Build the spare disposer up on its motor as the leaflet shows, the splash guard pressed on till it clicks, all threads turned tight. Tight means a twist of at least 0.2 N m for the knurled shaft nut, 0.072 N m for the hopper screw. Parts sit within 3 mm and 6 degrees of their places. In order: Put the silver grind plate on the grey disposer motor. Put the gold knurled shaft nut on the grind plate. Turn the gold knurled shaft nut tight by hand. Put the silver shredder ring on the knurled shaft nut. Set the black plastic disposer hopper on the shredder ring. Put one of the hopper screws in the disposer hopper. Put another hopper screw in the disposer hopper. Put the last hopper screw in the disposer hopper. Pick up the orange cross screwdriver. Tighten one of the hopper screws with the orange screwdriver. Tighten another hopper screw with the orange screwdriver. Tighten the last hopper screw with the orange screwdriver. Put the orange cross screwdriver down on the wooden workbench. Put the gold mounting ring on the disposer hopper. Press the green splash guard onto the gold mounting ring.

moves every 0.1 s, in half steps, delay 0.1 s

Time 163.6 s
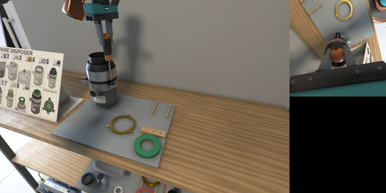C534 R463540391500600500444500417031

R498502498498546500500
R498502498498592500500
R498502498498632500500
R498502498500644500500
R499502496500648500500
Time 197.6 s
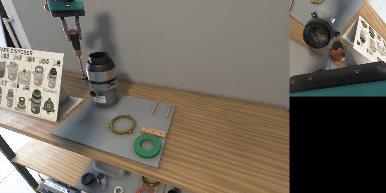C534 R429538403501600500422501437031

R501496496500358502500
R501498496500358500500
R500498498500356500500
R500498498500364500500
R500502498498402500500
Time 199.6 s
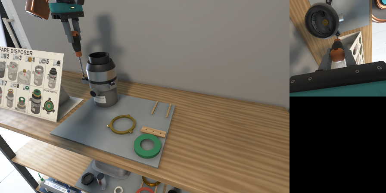C534 R429540403500600500464500407031

R501502496500632500500
R500502498498642500500
R500502498498646500500
R500502498498646500500
R499502496500648500500
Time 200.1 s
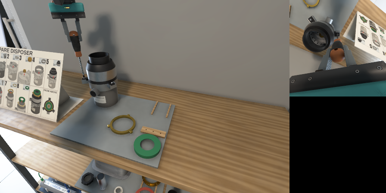C534 R429540403500600500405500469031

R499502496500648498500
R499502496498648500500
R500502498498648500500
R500502498498648500500
R500502498498648500500
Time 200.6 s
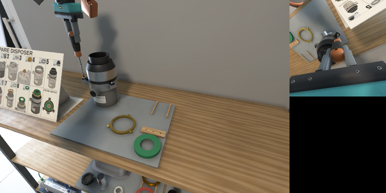C534 R429540403500600501426500567031

R498500498498646500500
R500500498498646500500
R500500498498646500500
R501500496498648500500
R501500496500648500500
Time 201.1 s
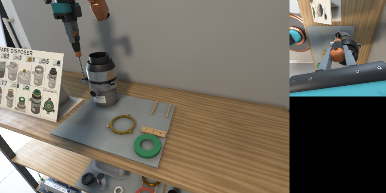C534 R429540403500600500519500598031

R499500496500648500500
R500500498498648500500
R500500498498638500500
R500494498
R500488498500530500500
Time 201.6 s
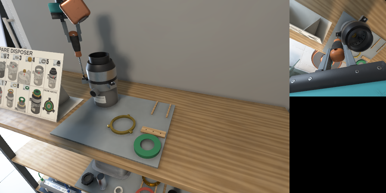C534 R429540403500600500594500534031

R501486496500456500500
R500488498500404500500
R500494498500372500500
R500496498500360500500
R500496498500358500500
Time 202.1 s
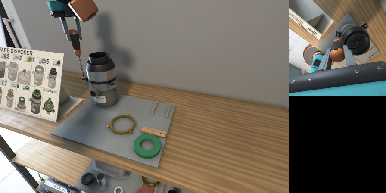C534 R429539403500600500572500569031

R501496496500356500500
R500496498500356500500
R500498498502356500500
R500496498502358500500
R500498498502358500500
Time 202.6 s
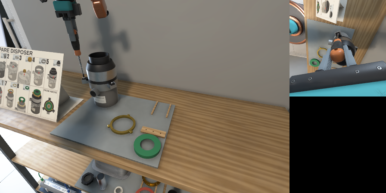C534 R429539403500600499479501598031

R501496496500358500500
R501498496500356500500
R501496496500356502500
R500496498500356502500
R500496498500356502500
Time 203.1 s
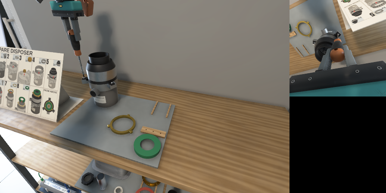C534 R429538403501600500406501533031

R500498498500356500500
R500498498500356500500
R501498496500358500500
R500496498500358502500
R501496496500358502500
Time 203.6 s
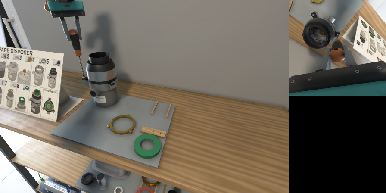C534 R429539403501600500422501437031

R500496498500356502500
R500498498500356500500
R500498498500356500500
R500498498500364500500
R501502496498402500500
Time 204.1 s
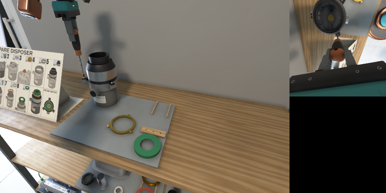C534 R429539403500600501513501401031

R501506496
R500508498
R500506498500504500500
R500504498500540500500
R501502496500582500500
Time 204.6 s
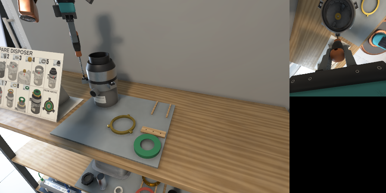C534 R429540403500600500542500409031

R500500498500614500500
R500500498500630500500
R500500498500632500500
R501500496500634500500
R501500496500632500500
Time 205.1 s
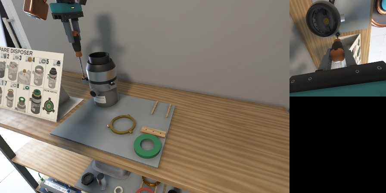C534 R429540403500600500465500406031

R501500496500632500500
R501500496500632500500
R500500498498634500500
R498500498498634500500
R498500498498632500500
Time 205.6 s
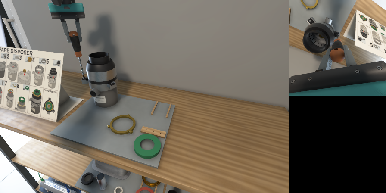C534 R429540403500600500404500474031

R499500496498632498500
R501500496500632498500
R501500496500634500500
R501500496498626500500
R500500498498592500500
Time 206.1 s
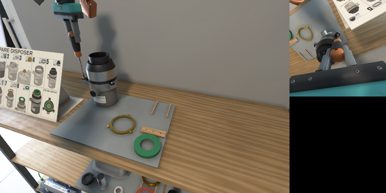C534 R429540403500600501422500562031

hold
hold
hold
hold
R501500496500526500500
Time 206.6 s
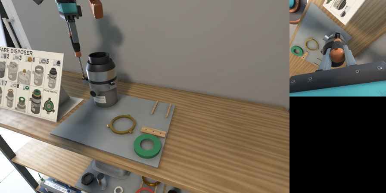C534 R429540403500600500444500583031

R501500496500548500500
R501500496500548500500
R500500498498530500500
hold
hold
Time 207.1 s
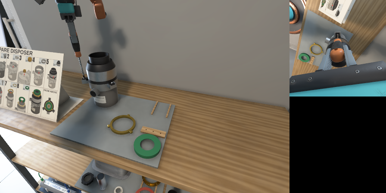C534 R429540403500600500463500593031

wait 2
R501498496500492500500
R501496496500484500500
R501492496500482500500
R501486496
hold
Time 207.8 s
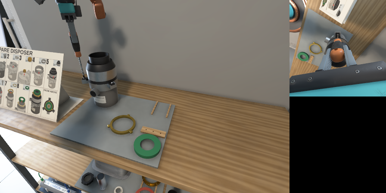C534 R429540403500600500458500591031

hold
hold
hold
R500478498
R500462500500496500500
R501454508500480500500
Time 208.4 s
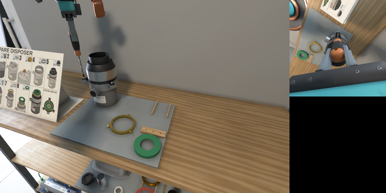C534 R429538403500600500456500590031

R500462522500460500500
R499478540500430500500
R498492555500408500500
R501500561500392500500
R507502562500386500500
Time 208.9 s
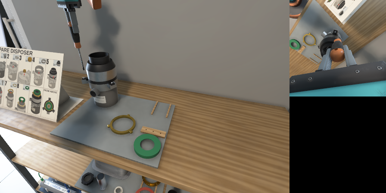C534 R429532408500600500430500571031

R513502559500386502500
R520502557500384502500
R531504552500386502500
R538504548502384500500
R548504539502384500500
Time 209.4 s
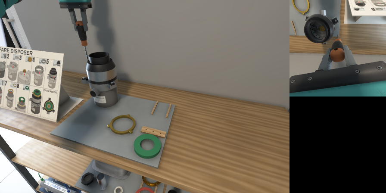C534 R431533421500600499400500498031

R553504530500384500500
R559504521500384500500
R561504513500386500500
R564504504500386500500
R565502498500386500500
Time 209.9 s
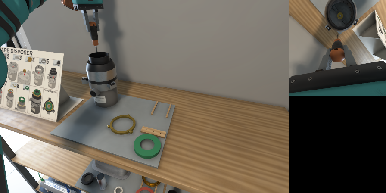C534 R442534428500600500433500425031

R569502492498384500500
R565502492498390500500
R546500492498420500500
R525500495
hold
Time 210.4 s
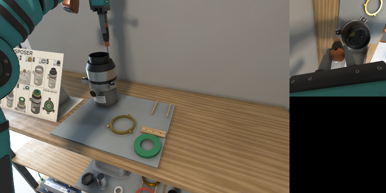C534 R455536427500600500504500400031

hold
hold
R498508498502498500500
R498520498
R499524496
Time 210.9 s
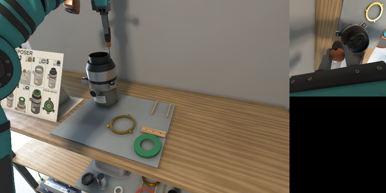C534 R456536427500600500511500401031

R500516498500508500500
R500506498500546500500
R500502498500590500500
R500502498500626500500
R500500498500632500500
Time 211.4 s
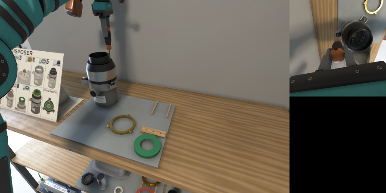C534 R456539427500600500483500401031

R500500498500598500500
R500500498500554500500
hold
hold
hold
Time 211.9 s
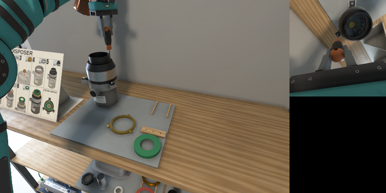C534 R456539427500600500435500424031

hold
R500500498500542500500
R500502498500584500500
R500502498500620500500
R500502498500630500500
R498502498500632500500
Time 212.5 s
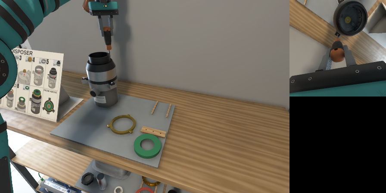C534 R456539427500600500409500459031

R498502498500632498500
R498502498498632498500
R500502498498632500500
R500502498500634500500
R501502496500634500500
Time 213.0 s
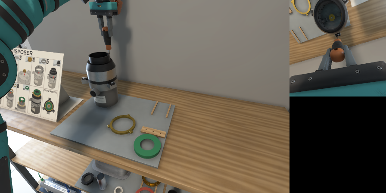C534 R456539427500600500413500549031

R499502496500634500500
R498502498498632500500
R500502498498632500500
R500500498498632500500
R500500498498634500500
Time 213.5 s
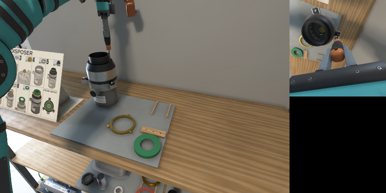C534 R456539427500600500489500599031

R498500498498634500500
R498500498498634500500
R498500498498632500500
R500500498500632500500
R500500498500624502500
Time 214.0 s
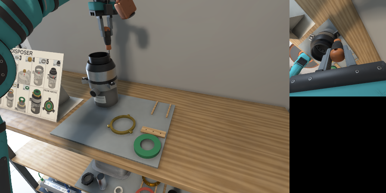C534 R456539427500600500574500567031

R500494498
R500488498498526502500
R500486498498456500500
R498488498500404500500
R498492498502372500500
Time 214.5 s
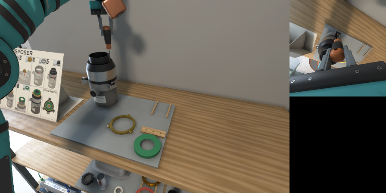C534 R456538427500600499591501542031

R498494498502360500500
R501496496502358500500
R501498496500358498500
R501498496500358500500
R500496498502356500500
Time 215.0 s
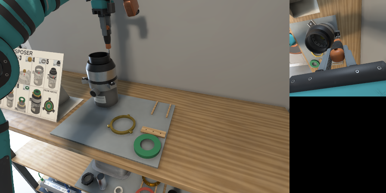C534 R456538427500600499515501599031

R500496498502356500500
R500496498502356500500
R498496498502358500500
R498498498500358500500
R498498498500356500500
